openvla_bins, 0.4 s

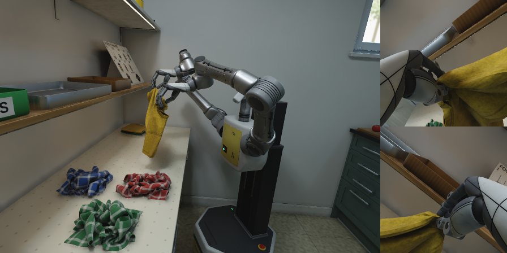R -200 -224 1218, -52 83 17, -84 -48 -24, 0, tips 18 46 132, 23 64 135, 8 55 137, -11 53 131. L -126 -98 991, -49 86 13, 84 42 34, 0, tips 21 -61 129, 25 -77 135, 6 -59 138, -11 -61 131. Base. Camera 1313, 7 -96 -26

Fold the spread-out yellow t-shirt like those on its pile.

128 128 129 128 128 128 0 128 128 128 128 128 128 128 128 128 128 128 128 128 127 129 128 128 128 1 128 128 128 128 128 128 128 128 128 128 128 128 102 158 107
